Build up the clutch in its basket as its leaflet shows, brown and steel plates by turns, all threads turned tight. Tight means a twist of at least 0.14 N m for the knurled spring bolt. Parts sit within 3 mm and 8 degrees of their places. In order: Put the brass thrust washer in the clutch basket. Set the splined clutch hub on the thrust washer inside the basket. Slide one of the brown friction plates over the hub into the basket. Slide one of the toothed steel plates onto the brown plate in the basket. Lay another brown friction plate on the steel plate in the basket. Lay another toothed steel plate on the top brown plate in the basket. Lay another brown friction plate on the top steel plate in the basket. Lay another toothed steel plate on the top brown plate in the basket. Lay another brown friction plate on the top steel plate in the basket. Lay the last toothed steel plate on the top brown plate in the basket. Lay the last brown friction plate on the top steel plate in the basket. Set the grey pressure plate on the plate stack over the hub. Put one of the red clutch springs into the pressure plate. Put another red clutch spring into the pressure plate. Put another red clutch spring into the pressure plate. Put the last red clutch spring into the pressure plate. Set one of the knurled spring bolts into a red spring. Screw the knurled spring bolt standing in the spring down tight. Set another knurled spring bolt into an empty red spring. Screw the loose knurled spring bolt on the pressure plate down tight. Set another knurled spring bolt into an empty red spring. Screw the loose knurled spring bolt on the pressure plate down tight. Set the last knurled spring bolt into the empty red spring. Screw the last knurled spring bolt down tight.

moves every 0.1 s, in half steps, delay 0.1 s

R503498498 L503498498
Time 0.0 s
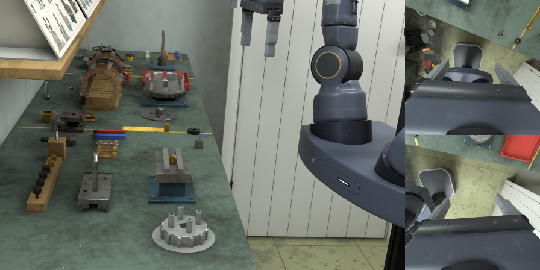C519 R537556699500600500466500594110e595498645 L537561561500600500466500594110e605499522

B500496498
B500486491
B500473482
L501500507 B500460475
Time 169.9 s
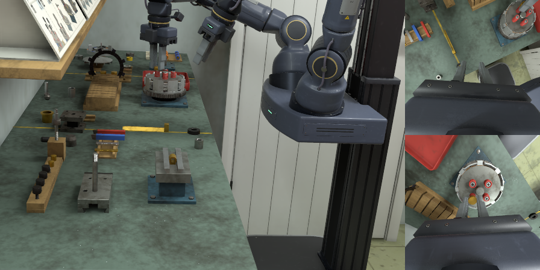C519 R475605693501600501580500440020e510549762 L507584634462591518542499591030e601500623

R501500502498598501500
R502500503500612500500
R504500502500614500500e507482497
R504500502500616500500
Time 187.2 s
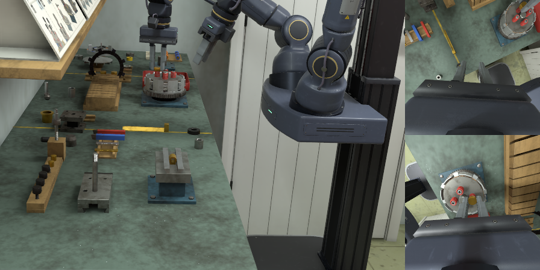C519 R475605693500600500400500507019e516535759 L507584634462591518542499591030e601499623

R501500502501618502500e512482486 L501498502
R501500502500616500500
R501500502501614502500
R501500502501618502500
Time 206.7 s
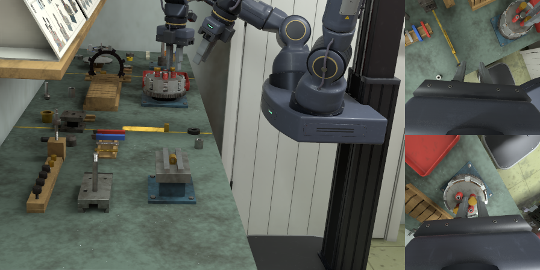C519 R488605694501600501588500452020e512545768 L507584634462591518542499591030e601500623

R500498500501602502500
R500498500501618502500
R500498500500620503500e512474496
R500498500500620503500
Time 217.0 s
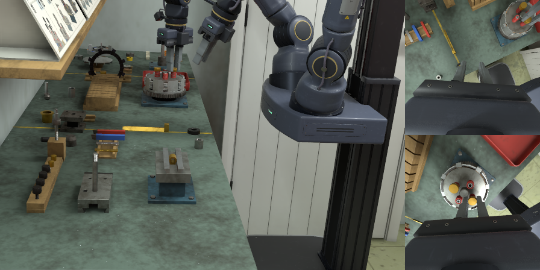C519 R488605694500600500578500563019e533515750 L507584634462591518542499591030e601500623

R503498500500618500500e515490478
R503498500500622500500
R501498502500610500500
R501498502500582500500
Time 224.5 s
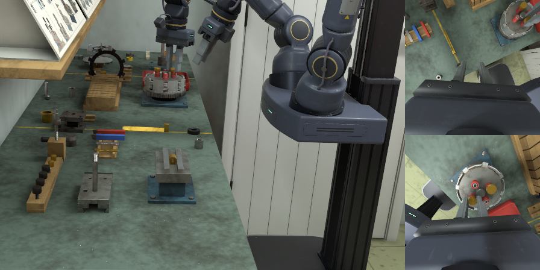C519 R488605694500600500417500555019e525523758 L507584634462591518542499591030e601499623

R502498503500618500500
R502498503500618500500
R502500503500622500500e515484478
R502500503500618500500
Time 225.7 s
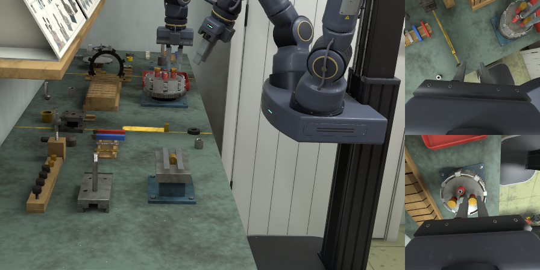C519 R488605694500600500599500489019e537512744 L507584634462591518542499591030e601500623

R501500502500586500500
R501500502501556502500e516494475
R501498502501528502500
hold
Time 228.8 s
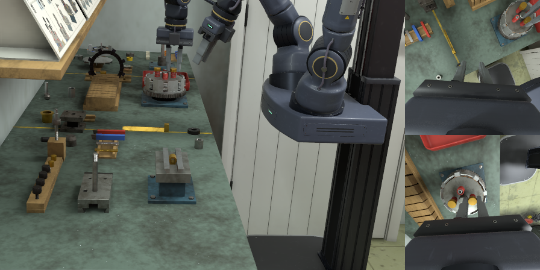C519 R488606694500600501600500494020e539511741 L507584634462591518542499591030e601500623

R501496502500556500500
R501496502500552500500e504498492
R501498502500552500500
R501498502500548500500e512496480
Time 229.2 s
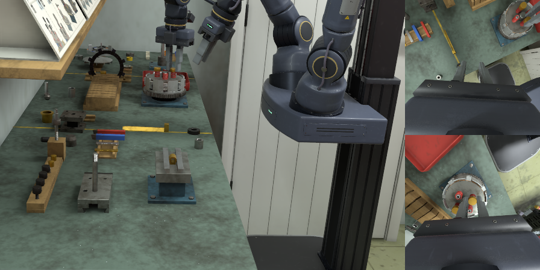C519 R488605694501600501590500456020e540511739 L507584634462591518542499591030e601500623

R501498502501540502500e519494472
R501498502501526502500
Re507498487
hold
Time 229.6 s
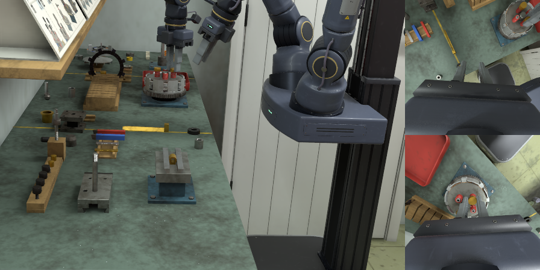C519 R488605694501600501576500435019e543510735 L507584634462591518542499591030e601500623

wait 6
R501498504500500500510
R501498504500500500506
hold
hold
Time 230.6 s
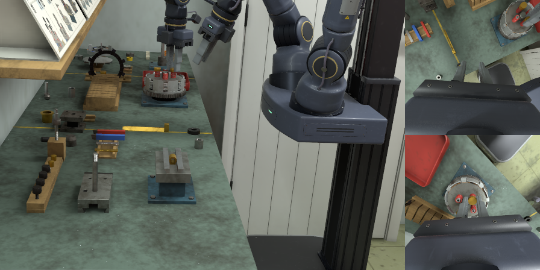C519 R488605694501600501576500435019e543510734 L507584634462591518542499591030e601500623

hold
R503498500
R501490502
R499470506501496502500e515492496
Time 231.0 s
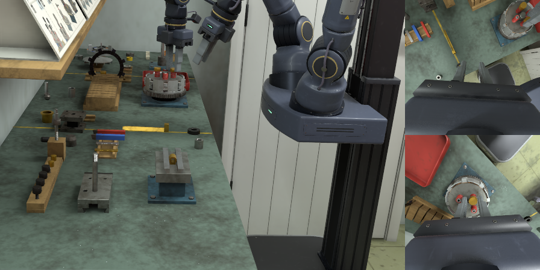C519 R488605694501600501576500435025e544509734 L507584634462591518542499591030e601500623

R488458517502482503500e517492496
R467462539511456507500e503496507
R451478560516436508500e488504517
R443490569519428508500e485504522
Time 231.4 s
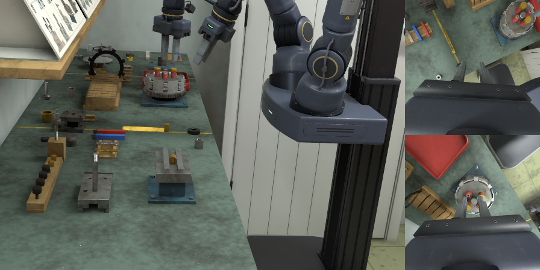C519 R483598700496600506589506454025e546508735 L507584634462591518542499591030e601500623

R444500571519426511500e486504527
R446508574520422512500e487502531
R449514571519424511500
R449518571519426511500
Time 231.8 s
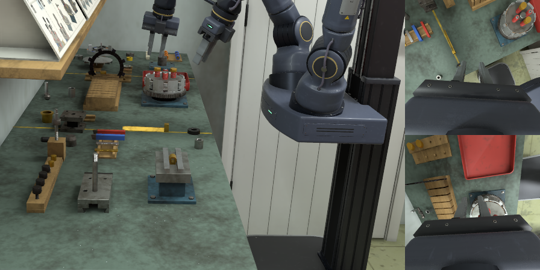C519 R470599715483597515598516510025e543509741 L507584634462591518542499591030e601500623

R451522573519426511500
R451524573519426511500
R448524572519426511500
R444526571520424509500
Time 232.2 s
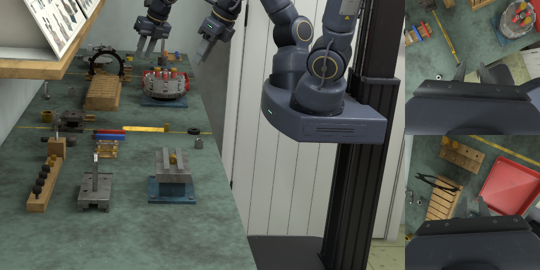C519 R459604730467593514576517563025e540510749 L507584634462591518542499591030e601500623

R438528570520424509500
R430528566519426511500
R423528564517430512500
R414530559516436510500
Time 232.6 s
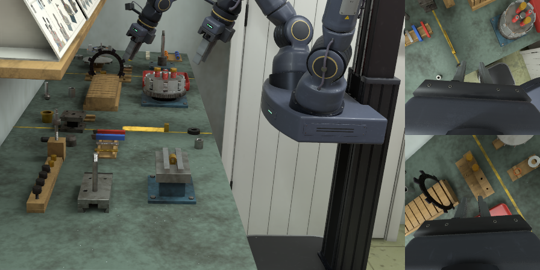C519 R444610745455589505529509595025e534515761 L507584634462591518542499591030e601500623

R419526547513448507500
R438520534509462505500
R461512521507476505500
R483504508502488503500
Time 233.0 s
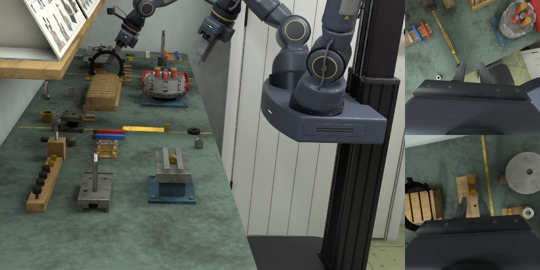C519 R428616755450587496495501600025e525527774 L507584634462591518542500591030e601500623

hold
hold
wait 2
R502498499
R503498498
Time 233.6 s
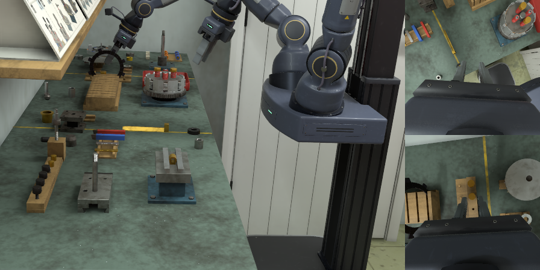C519 R427616755450586495492501600025e524530776 L507584634462591518542500591030e601500623

hold
R502498499
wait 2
R496510498502500499505
R490522497
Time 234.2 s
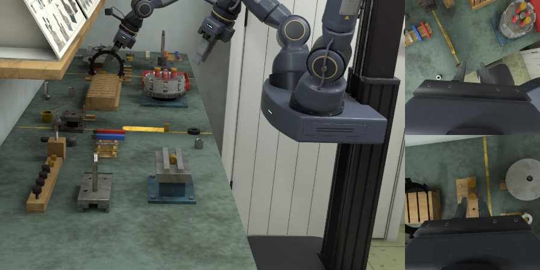C519 R427616755450586495492501600025e524529775 L507584634462591518542500591030e601500623

R486528498
R487526500501498502500
R487524500
R489520499
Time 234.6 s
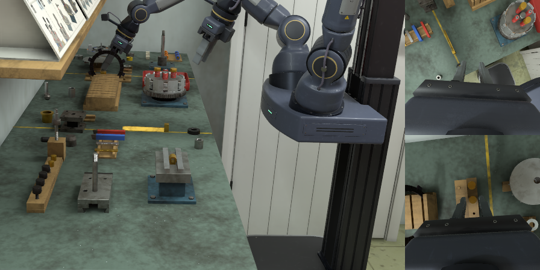C519 R424622754450587496491500600030e520534774 L507584634462591518542500591030e601500623

R494510499
hold
hold
R503498500
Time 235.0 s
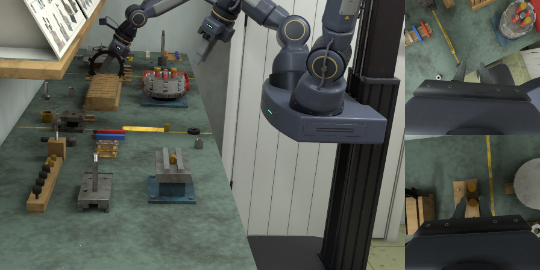C519 R422625754450587496491500600030e518536773 L507584634462591518542500591030e601500623

hold
R501498502500500500470
hold
hold
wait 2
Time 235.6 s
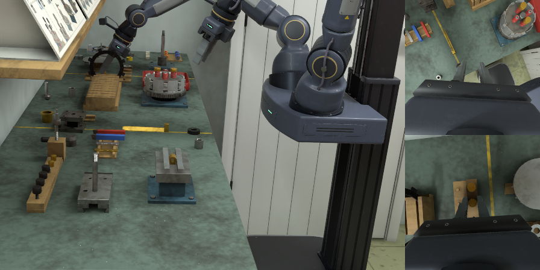C519 R422625754450587496491500600020e518536773 L507584634462591518542500591030e601500623

hold
R503492500
R503478500
R509462495
R520452487500496500500e520474509
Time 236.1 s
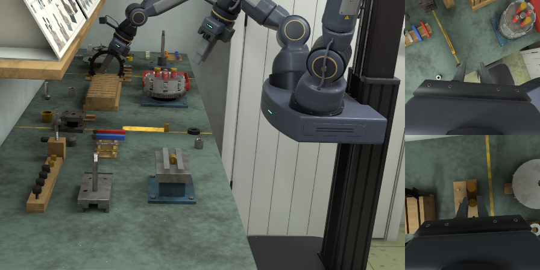C519 R422623754450587496491500600020e519535774 L507584634462591518542500591030e601500623

R537442476500492500500
R553436468500486500500
R567432456500482500500
R571438454500482500500
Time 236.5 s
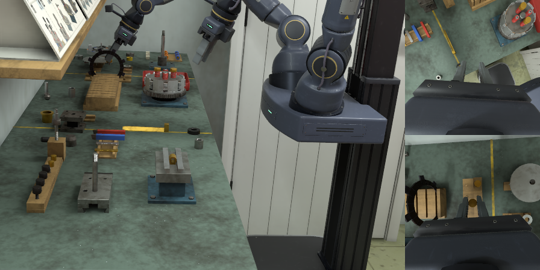C519 R429611749450586493485499599020e526526776 L507584634462591518542499591030e601500623

R572444445499480498500
R572452440499480498500
R573462434500478500500
R573470429500476500500
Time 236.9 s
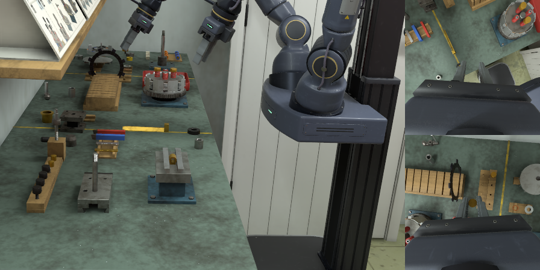C519 R445599738452586485471500596020e538516777 L507584634462591518542499591030e601500623

R572476424502474499500
R571484423502474499500
R572490420499474498500
R567492421499474498500
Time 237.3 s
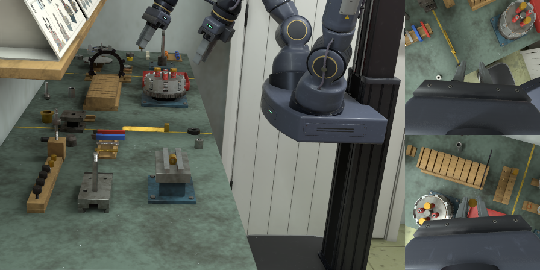C519 R460594722455587478453499588020e545510775 L507584634462591518542499591030e601500623

R566496416500472500500
R563502416500472500500
R555512412500474500500
R543526409499474498500
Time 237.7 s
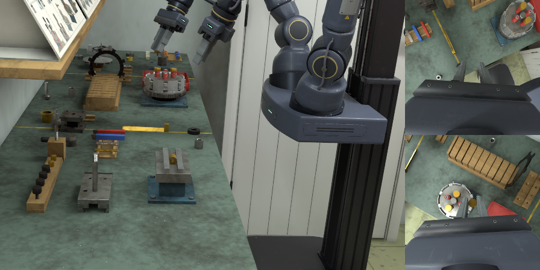C519 R474593704461587469437499577020e547508772 L507584634462591518542500591030e601500623

R527530422499476498500e459520474
R516526443498482501500e465520479
R509516467498490501500
hold
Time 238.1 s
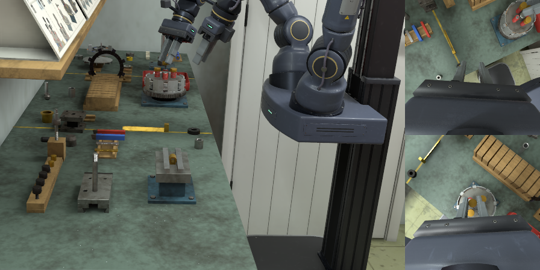C519 R481599688467587463425499566020e540511766 L507584634462591518542499591030e601500623

hold
hold
hold
hold
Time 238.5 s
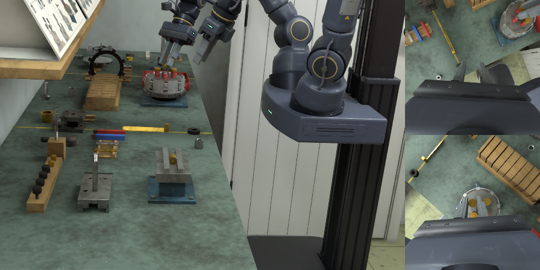C519 R481600686468587462423500564020e539512765 L507584634462591518542499591030e601500623

hold
hold
R500498503
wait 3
R503508500
R504518499
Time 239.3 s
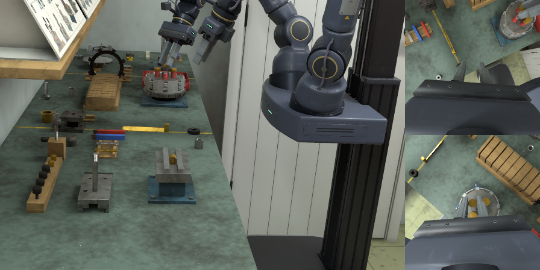C519 R481600686468587462423500564020e539512765 L507584634462591518542499591030e601500623

R503518500
R503514500
R504510502
hold
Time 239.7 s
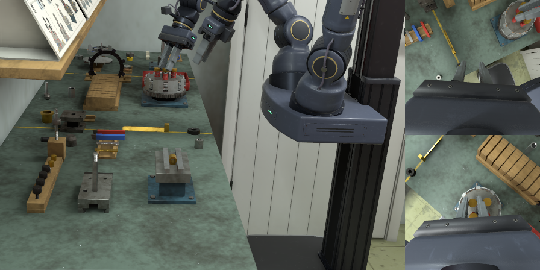C519 R481603686467586462423500564020e538513764 L507584634462591518542499591030e601500623

hold
R504500502502500499510
R504500502502500499505
hold
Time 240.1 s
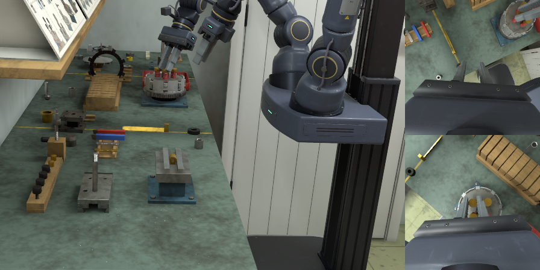C519 R481604686468587462423500564020e537513764 L507584634462591518542499591030e601500623

hold
R501500502506482498500
R503500500515450493500
R504502502521426488500
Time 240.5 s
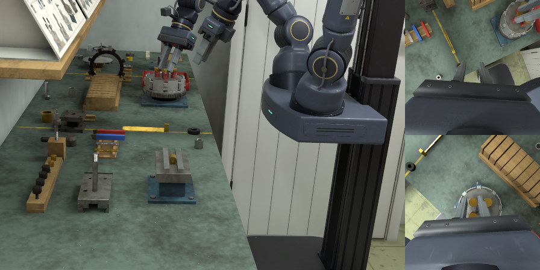C519 R481604686470588462420499560025e536514765 L507584634462591518542499591030e601500623

R507500502525410490500
R507500502531402493500
R505500503532400502500
R505500503533396507500
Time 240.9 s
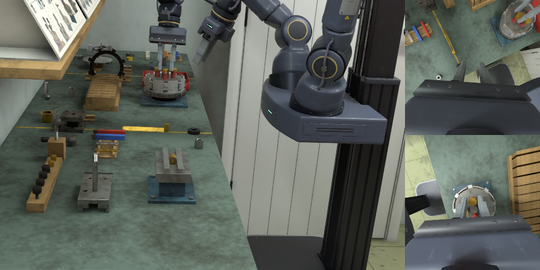C519 R482604686502596473400499492025e524526767 L507584634462591518542500591030e601500623

R505500506531398513500e474526452
R502500506527396517500
R499500506518398516500
R500500503509400511500
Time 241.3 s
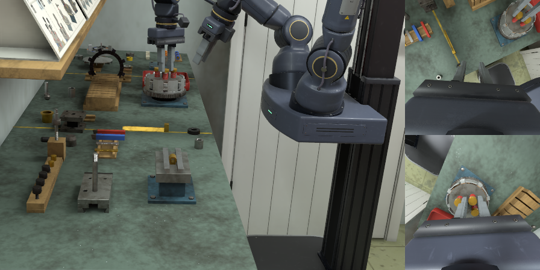C519 R482605687504600495428499431025e518532757 L507584634462591518542500591030e601500623

R501498502502398506500
R501498502498398501500
R501500502500398500500e485526510
R501500502500398500500
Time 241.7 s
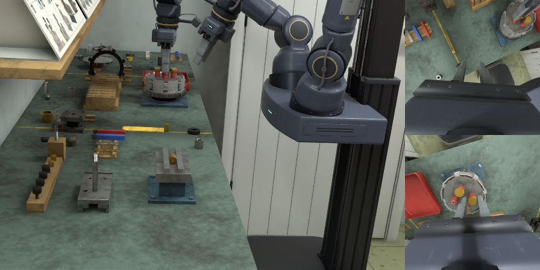C519 R482604687500600500495500400025e516535757 L507584634462591518542499591030e601500623

R501498502500398500500
R504498502500402500500
R504498502500420500500
R501500502500442500500e491518505
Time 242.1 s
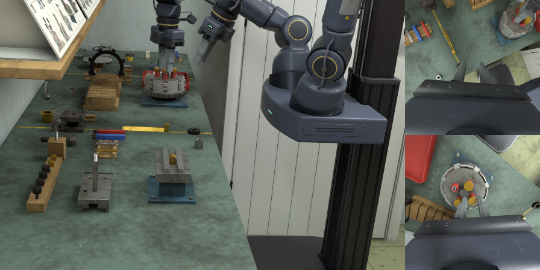C519 R482604687500600500571500429025e514539758 L507584634462591518542499591030e601500623

R501500502500468500500
hold
hold
R503498500498500501475
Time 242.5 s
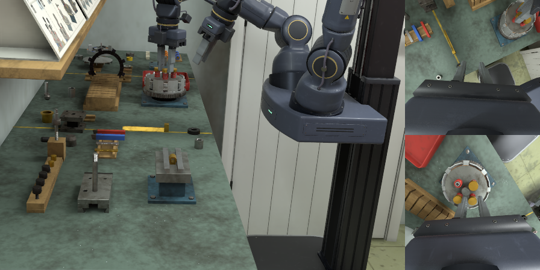C519 R482605687500600500583500445025e513541759 L507584634462591518542499591030e601500623

hold
hold
hold
hold
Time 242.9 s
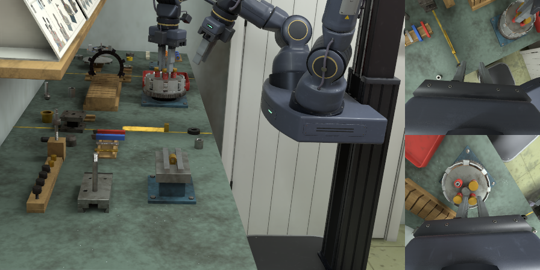C519 R482605687500600500584500445020e513541759 L507584634462591518542499591030e601500623

hold
R503498500500508500500
R503498500500550500500
R503498500500594500500
R503498500500614500500
